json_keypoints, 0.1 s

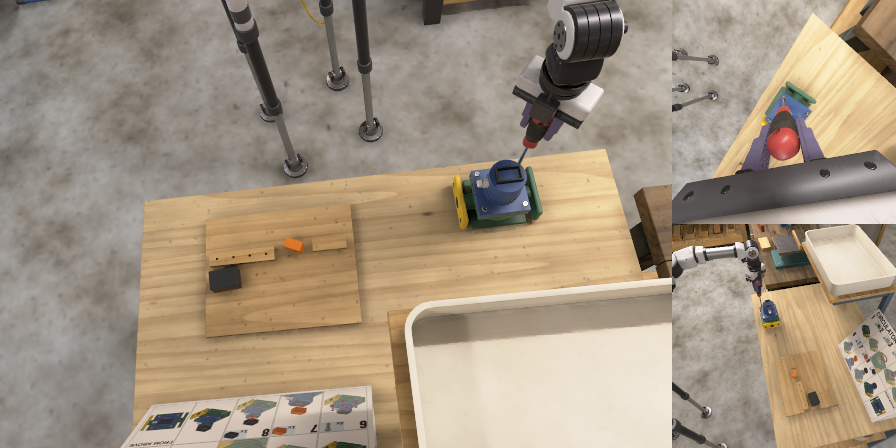R 797 172 232, 1 0 -100, 90 44 1, 33. Base. Camera 1072 -254 995, -34 6 -94, 43 90 -9
{"arm": {"points": [796.4, 171.3, 352.1, 773.6, 160.2, 231.8, 821.4, 183.6, 232.4]}, "base": [0.0, 0.0, 0.000]}

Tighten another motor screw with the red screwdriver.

{"arm": {"points": [796.5, 171.9, 349.1, 777.7, 162.9, 228.9, 816.9, 182.0, 229.3]}}
